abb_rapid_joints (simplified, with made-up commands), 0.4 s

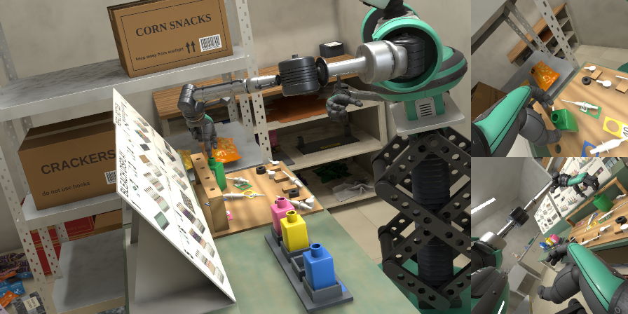R joints -27 12 -2 139 95 -79 15, 198 -6 183, -59 80 -1, 80 59 -1, 51, tips 15 14 124, 24 80 126, 6 80 125, -10 40 66, -21 39 60. L joints 100 27 -106 45 138 -71 -77, 631 159 152, 0 0 -100, -9 100 1, 51, tips 15 -14 125, 24 -80 126, 6 -80 125, -10 -41 66, -21 -39 59. Torso joints 254. Base. Camera 183 1730 707, 22 -91 -34, -97 -17 -17
T_ROB_R: MoveAbsJ [-27.2,12.0,-2.2,139.2,95.3,-79.1,14.7], v10, fine, tool0;
T_ROB_R: g_MoveTo 51.1;
T_ROB_R: Set_thumb [15.1,13.8,124.5];
T_ROB_R: Set_index [23.7,79.8,125.6];
T_ROB_R: Set_middle [6.4,80.0,125.4];
T_ROB_R: Set_ring [-9.7,39.9,66.1];
T_ROB_R: Set_little [-21.5,38.9,59.6];
T_ROB_L: MoveAbsJ [100.4,27.0,-105.7,44.6,138.4,-71.4,-76.7], v10, fine, tool0;
T_ROB_L: g_MoveTo 51.2;
T_ROB_L: Set_thumb [14.9,-13.6,124.5];
T_ROB_L: Set_index [23.8,-79.6,125.9];
T_ROB_L: Set_middle [6.4,-80.1,125.2];
T_ROB_L: Set_ring [-9.7,-40.6,65.8];
T_ROB_L: Set_little [-21.4,-39.4,59.2];
Set_torso [253.8];
Set_base [0.0,0.0,0.0];

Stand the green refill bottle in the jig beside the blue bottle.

T_ROB_R: g_MoveTo 51.0;
T_ROB_R: Set_thumb [15.4,13.4,124.5];
T_ROB_R: Set_index [23.7,80.0,125.6];
T_ROB_R: Set_middle [5.9,79.4,125.4];
T_ROB_R: Set_ring [-9.7,40.0,66.1];
T_ROB_R: Set_little [-21.4,39.2,59.8];
T_ROB_L: MoveAbsJ [100.2,25.7,-105.3,43.4,138.1,-70.6,-76.0], v30, fine, tool0;
T_ROB_L: g_MoveTo 51.1;
T_ROB_L: Set_thumb [15.0,-14.1,124.5];
T_ROB_L: Set_index [23.7,-79.1,125.9];
T_ROB_L: Set_middle [6.4,-80.3,125.2];
T_ROB_L: Set_ring [-9.7,-40.6,65.7];
T_ROB_L: Set_little [-21.2,-39.4,59.3];
